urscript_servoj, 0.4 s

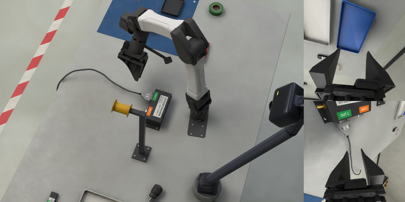R joints -34 13 103 74 54 -27, 313 -369 95, 21 57 -79, 12 79 60, 36. L joints 1 23 78 78 89 -4, 396 296 111, 1 -2 -100, 8 100 -1, 75. Camera 146 638 1742, 5 -48 -87, -99 -16 3
servoj([-0.5967, 0.2328, 1.7960, 1.2969, 0.9361, -0.4688]) # right
rq_move(131) # right
servoj([0.0130, 0.4083, 1.3676, 1.3547, 1.5554, -0.0670]) # left
rq_move(0) # left

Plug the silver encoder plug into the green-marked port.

servoj([-0.5969, 0.2329, 1.7898, 1.3032, 0.9361, -0.4693]) # right
